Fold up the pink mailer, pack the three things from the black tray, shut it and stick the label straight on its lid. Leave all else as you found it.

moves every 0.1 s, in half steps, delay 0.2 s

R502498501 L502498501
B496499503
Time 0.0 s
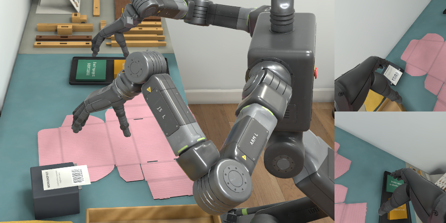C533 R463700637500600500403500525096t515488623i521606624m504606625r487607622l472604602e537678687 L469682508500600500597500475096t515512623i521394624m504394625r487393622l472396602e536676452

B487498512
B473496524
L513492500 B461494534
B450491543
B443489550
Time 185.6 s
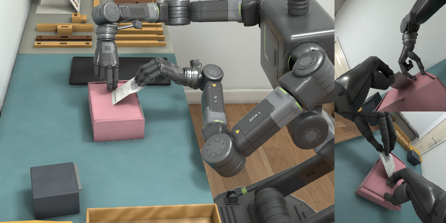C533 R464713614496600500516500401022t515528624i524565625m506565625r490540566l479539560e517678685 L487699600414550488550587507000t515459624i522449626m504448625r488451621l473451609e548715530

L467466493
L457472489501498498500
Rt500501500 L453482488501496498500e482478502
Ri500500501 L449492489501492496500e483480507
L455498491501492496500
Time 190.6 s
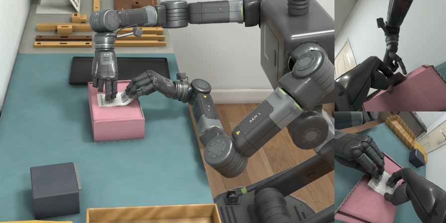C533 R465712598494599511516512402021t515528624i523562624m506565625r490540566l479539560e514673669 L481711598411541480540591511000t515461624i521450625m505448625r487450621l473451609e551720534

Ri501506502 L500488500t500501500i499500500m500499500r500500499
L500486500i499499500r500499500l500499500
Ri501506502 L500486500t500500499i500498500m500497500r500498500l500497500
Ri501507502 L508488501t500500499i500497500m500497500r500497500l500496500
L514494503t500502499i500492500m500494500r500493500l500493500
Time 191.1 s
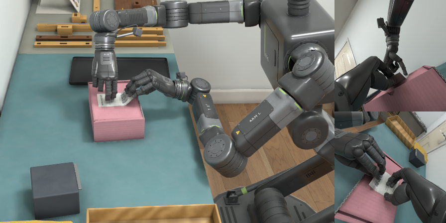C533 R465712598495599511516512402021t515528624i524563625m506565625r490540566l479539560e514673669 L480709598411541479540591511002t515465625i520449625m505447625r487449621l473450609e551719533

L514496503t500501499i500491500m500494500r500491500l500491500
Ri500508502 Lt500499498l500494500
Ll500493500
Lt500496498
Ri501509502 Lt500495498
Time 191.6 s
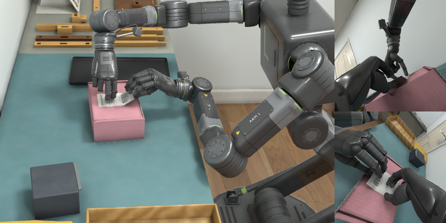C533 R465712598495599511516512402021t515528624i524563625m506565625r490540566l479539560e514673669 L481709598411541479539591511018t515473625i521439625m505440625r487439621l473439609e551720533

R499516504 Lt500494498
R499518504 Lt500494499
L509496503t500494499
Ri500510502 L512496502t500494499m499499500e497498501
Ri500510503 L511496504t500494499e496498501
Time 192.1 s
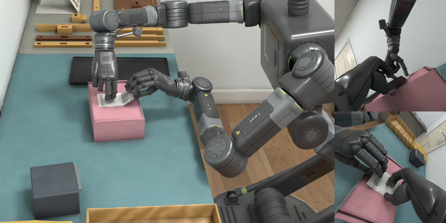C533 R465712598495599511516512402021t515528624i524563625m506565625r490540566l479539560e514674669 L482709598411541479539591511016t515471624i521439625m505439625r487439621l473436609e551720534

Ri500511503
Lt500494499
Ri501512502
Ri501512502
Ri501513502 L510496501
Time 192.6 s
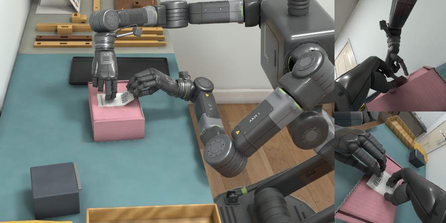C533 R465712598495599511516512402021t515528624i523563625m506565625r490540566l479539560e514674669 L483709598411541479539591511015t515469624i521439625m504439625r487439621l473436609e551719533

L516494503t500498499i500499500m500499500r500499500l500499500
L520492505t500498499
L522490503t500503500i500497500m500498500r500497500l500498500
Ri501513502 L520494503t500504501
L518494502
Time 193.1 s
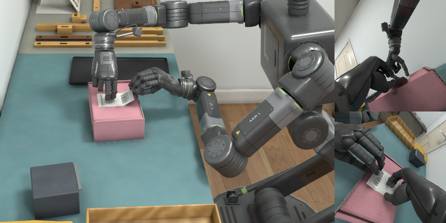C533 R465712599495599511516512402021t515528624i523564625m506565625r490540566l479539560e514674669 L486708599411541480539591511013t515466624i521438625m504438625r487438621l473435609e551720534

L512494502
Ri501513503 L504496499
hold
hold
hold
